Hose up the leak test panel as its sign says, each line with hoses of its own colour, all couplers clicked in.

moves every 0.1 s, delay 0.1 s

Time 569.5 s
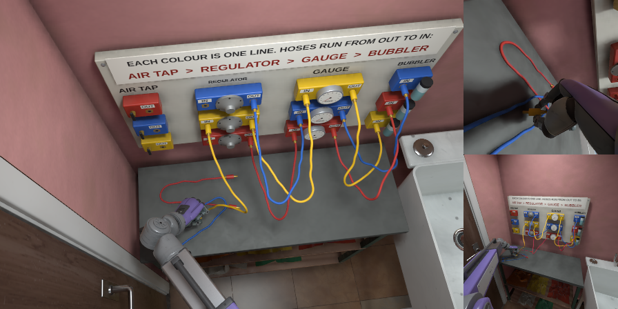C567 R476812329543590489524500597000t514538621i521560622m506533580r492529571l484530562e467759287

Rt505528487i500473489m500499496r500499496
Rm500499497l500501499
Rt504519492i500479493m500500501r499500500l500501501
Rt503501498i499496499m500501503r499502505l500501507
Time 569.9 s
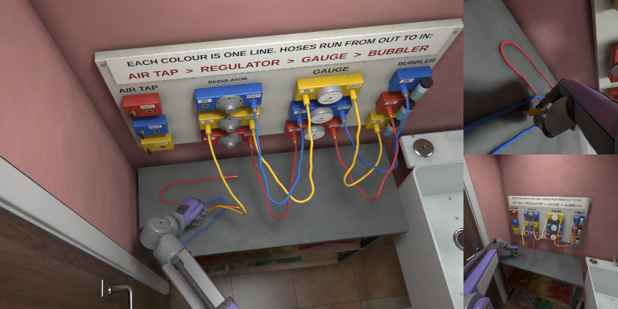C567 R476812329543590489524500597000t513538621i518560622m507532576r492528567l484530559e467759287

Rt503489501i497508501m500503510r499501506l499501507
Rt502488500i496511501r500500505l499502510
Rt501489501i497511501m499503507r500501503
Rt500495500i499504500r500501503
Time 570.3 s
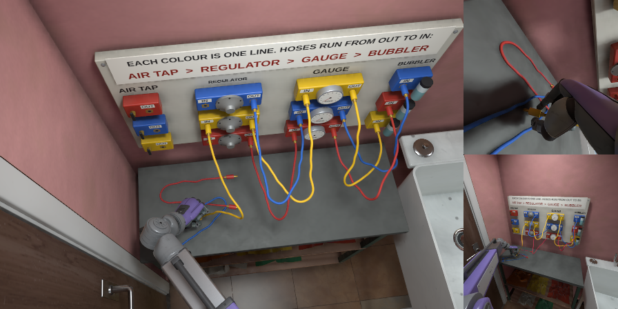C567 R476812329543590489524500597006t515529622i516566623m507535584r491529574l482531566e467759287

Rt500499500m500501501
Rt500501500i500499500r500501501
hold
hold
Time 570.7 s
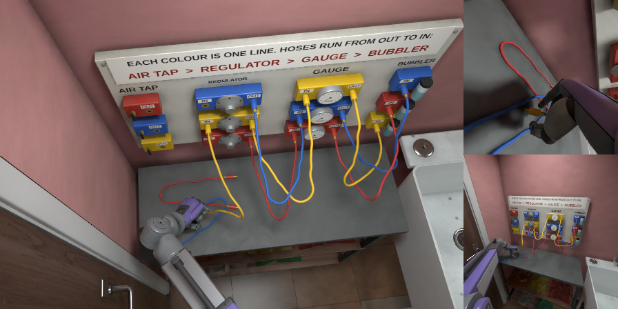C567 R476812329543590489524500597013t515525622i515570623m506537587r492531578l482532570e467759287

hold
hold
hold
hold
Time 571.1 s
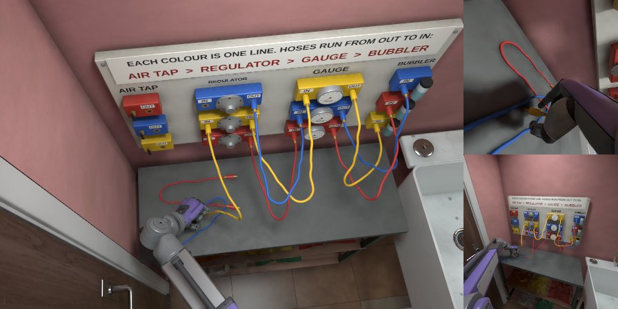C567 R476812329543590489524500597013t515525622i515570623m506537587r492531578l482532570e467759287

hold
R500498500
hold
hold
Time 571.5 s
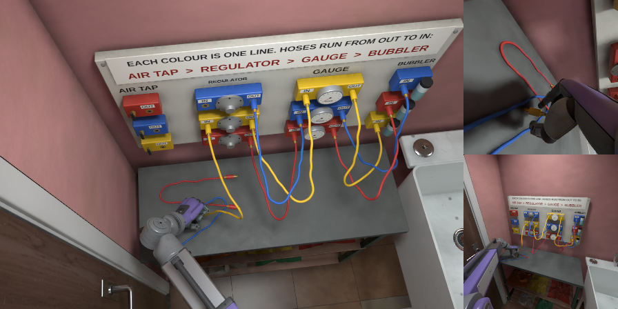C567 R476812329543590489524500597013t515525622i515570623m506537587r492531578l482532570e467759287

hold
Rt500504500i501494500
Rt500505500i501493499
Rt500505500i501494499
Rt500505500
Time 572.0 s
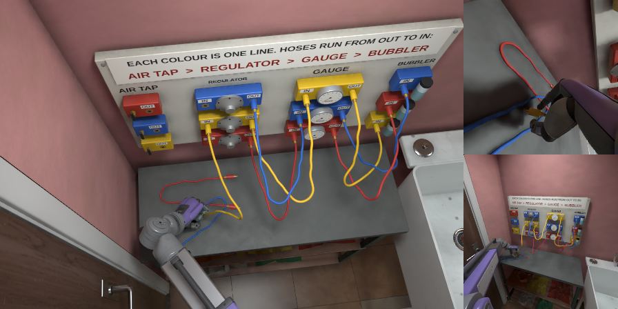C567 R476812329543590489524500597006t515529622i516564622m506537587r492531578l482532570e467759287

Rt500505500i500501500
Rt499505500i499503501
Rt499505500
Rt500504500i500501500
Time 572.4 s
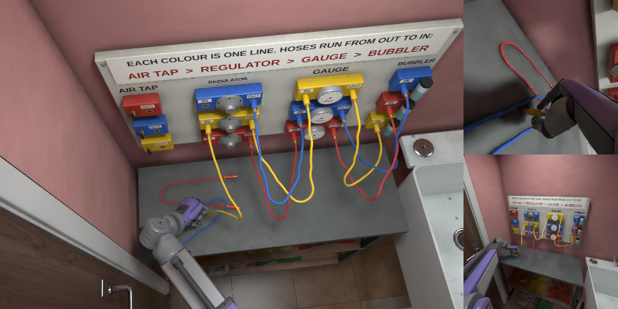C567 R476812329543590489524500597001t515535622i515565623m506537587r492531578l482532570e467759287

Rt500505500i500497500
Rt500505500
Rt501504498i500499500
Rt502515493i502488497m500499496r500499497l501500498
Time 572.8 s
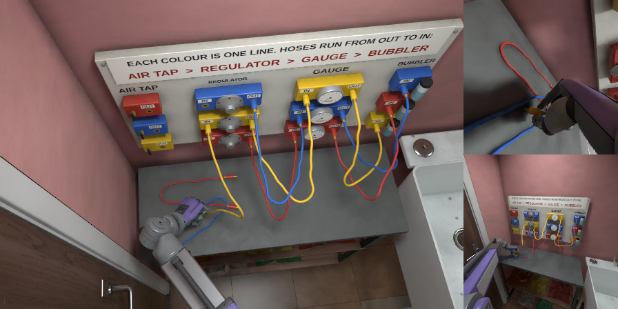C567 R476812329543590489524500597000t515538623i515565623m506537587r492531578l482532570e467759287

Rt504524487i504477493m500498496r500499496l501499496
Rt503525487i504473491m500498496r500499496
Ri504474491m500498496r500499496l502499496
Ri500474490m500498496r500499496l502500496
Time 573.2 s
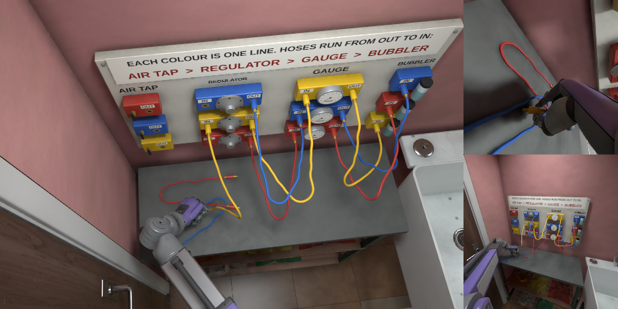C567 R476812329543590489524500597000t515541621i525562623m506536584r492530575l483531566e467759287

Rt507524487m500498496r500499496l501500496
Rt509525487i499476491m500498496r500499496l501499496
Rt509527486i504478492m501499496r500499496l500499496
Rt507527486i502477492m501499496r500499496
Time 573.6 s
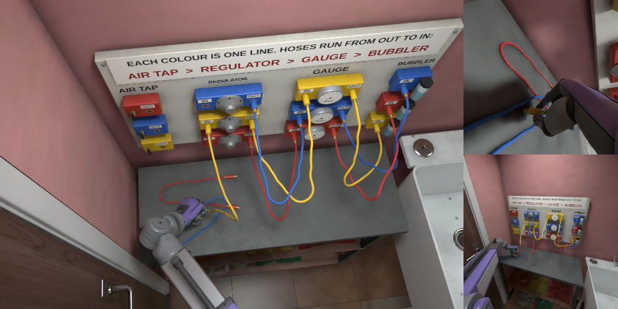C567 R476812329543590489524500597000t514539621i521562622m506534580r492529570l484530561e467759287

Ri498476491m500499496r500499496
Rt507526486i502476491m500499496r500500496l500501499
Rm500499496l500501499
Rt503520490i503479494m500499496r500500497l500501499
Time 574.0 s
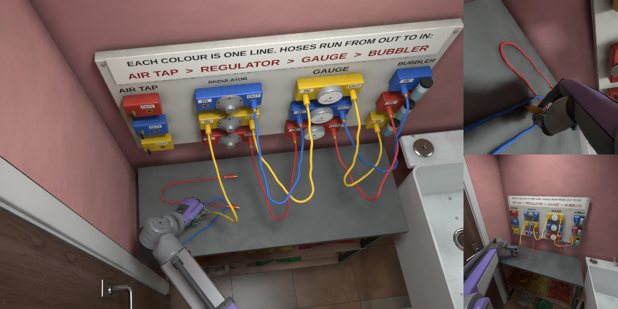C567 R476812329543590489524500597000t517540621i516563622m507533576r492528566l483530558e467759287

Rm500499496r500500497
Rt501520490m500499496
Rm500500497r500501498
R501497500501501502500
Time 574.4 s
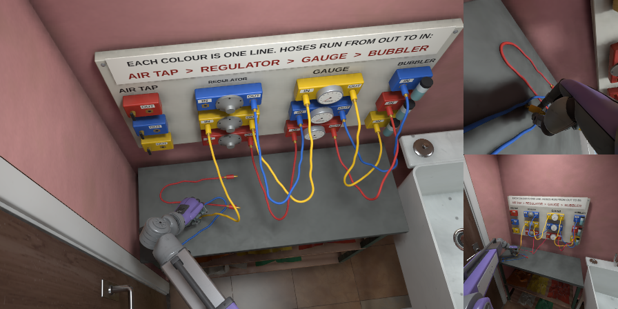C567 R476812329543590489524500597000t518540621i516563622m507532571r492528564l483531556e467759287

R501493501502503505500
R501489501503506508500
R500487502505508511500
R500485502506509513500t500520491i504478493
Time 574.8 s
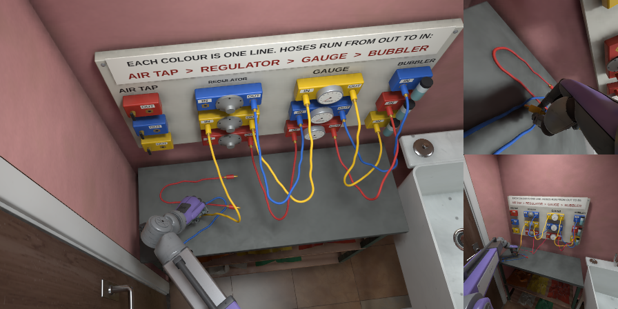C567 R475809329535593490529499596000t518540621i516563622m507533570r492529564l483531556e468756287

R499483502506510515500
R499482503506511515500
R499482503506511515500
R498482503506511516500
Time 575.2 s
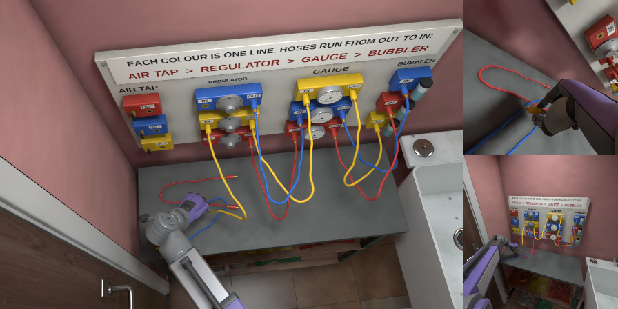C567 R474803331514599495543498590000t516540621i517563622m507533570r492529564l483531556e473750287

R498483503506511516500
R497483503506512516500
R496482503505512515500
R496483503505511515500
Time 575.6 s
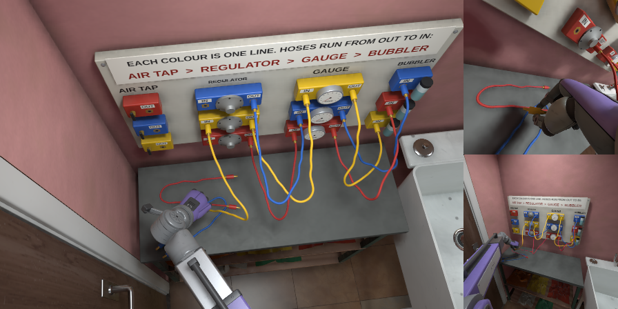C567 R471796332492600503557502582000t515540621i518563622m507533570r492529564l483531556e477743286

R495483504505511516500
R495484504504511516500t504521490
R494484504503511516500
R492484504503511516500
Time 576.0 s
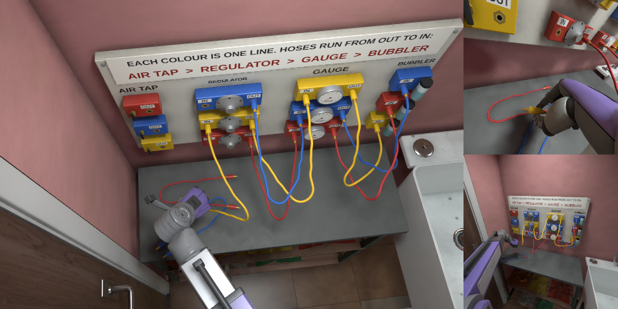C567 R468790335472595512568511572000t515540621i518563622m507533570r492529564l483531556e480738285

R492484505503512516500
R492484505503512516500
R492484505503511516500t504513494i500487496
R492484505502511516500t504510496i499491497
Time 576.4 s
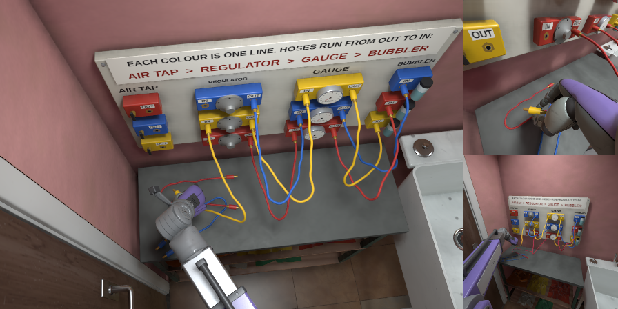C567 R464783337454586522575524561000t515540621i517563623m507533570r492529564l483531556e482734285

R492485506502511516500
R492485506501512517500t500511496i501490498
R493484506501512517500
R493484506501511516500
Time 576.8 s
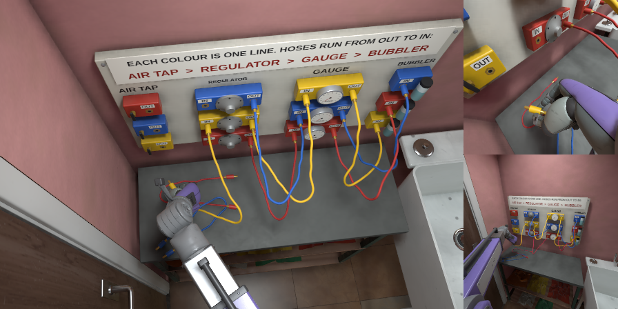C567 R459777340441573533577540549000t515540621i515565622m507533570r492529564l483531556e483731286

R494485506500511516500
R494486507500512516500
R494487507499512517500
R495488507499511517500
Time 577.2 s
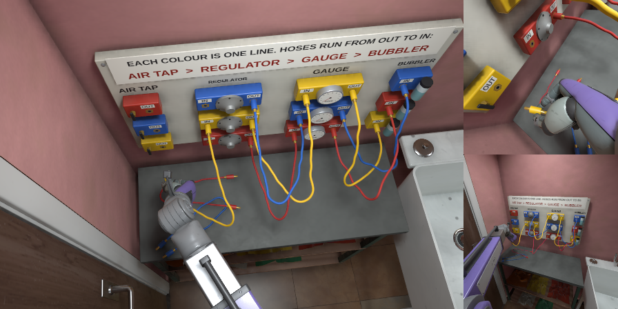C567 R456771343432559544573557537000t515541621i515565623m507533570r492529564l483531556e484728287

R496488508499511516500
R497489509498512515500
R497491510497512516500
R498493511497512516500
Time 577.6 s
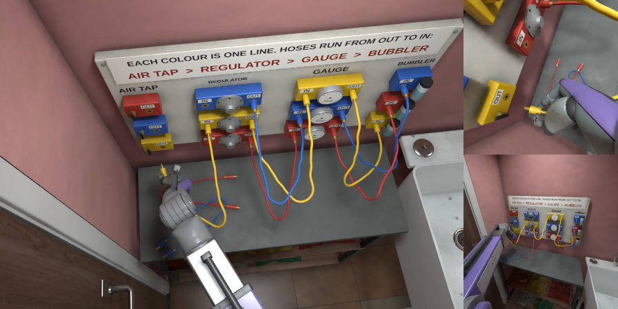C567 R454766347429544554564573524000t515541621i515565623m507533570r492529564l483531556e484726289

R499495512497512515500
R500496512497511514500
R500497511497510513500
R500497509497509512500
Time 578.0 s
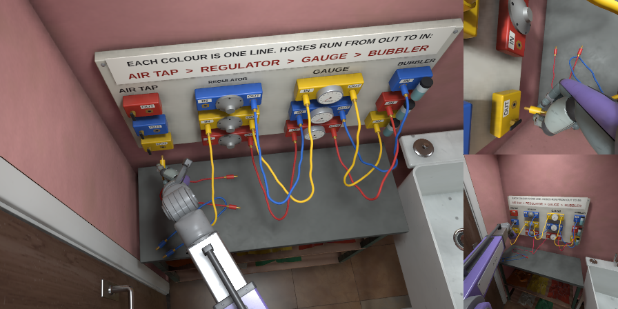C567 R453764353430532564550586511000t515541621i515565623m507533570r492529564l483531556e485726293

R500498507497508509500
R501498505498505506500
hold
hold
